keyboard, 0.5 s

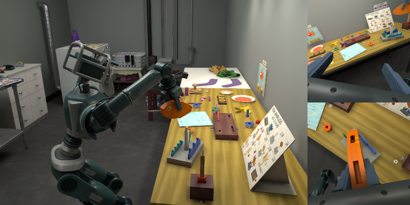R 95 417 1171, 30 90 31, 57 9 -82, 25. L -294 368 1821, 88 27 -38, -47 44 -77, 110. Base. Camera 709, -1 32 95, 100 3 0

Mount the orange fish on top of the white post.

R> d3 f20 w65 i2 q19 l6 x25
